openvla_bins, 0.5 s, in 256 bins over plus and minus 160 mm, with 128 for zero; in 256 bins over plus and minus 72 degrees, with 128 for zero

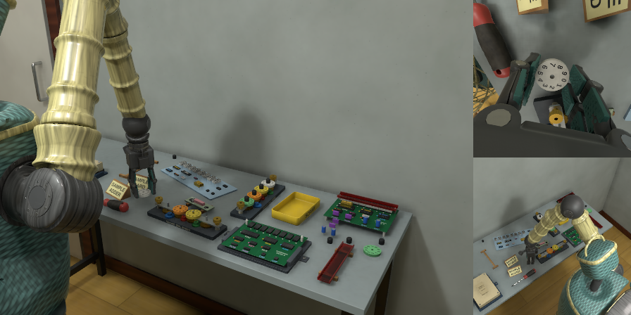R -312 105 1486, 1 92 39, 89 -19 42, 44. Base. Camera 715, 0 -93 -38

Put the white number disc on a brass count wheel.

187 118 77 127 109 121 88 128 128 128
